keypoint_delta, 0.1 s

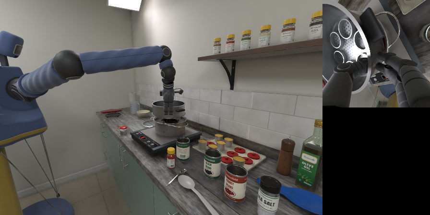R 40 224 895, 1 91 42, -4 43 -90, 0, tips 0 -11 176, 15 8 177, -15 8 178. Base. Camera 468, -1 22 98, 100 3 0

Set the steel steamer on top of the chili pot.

R507500492502497505503498505t500534478i500474486m500472484 B500500500
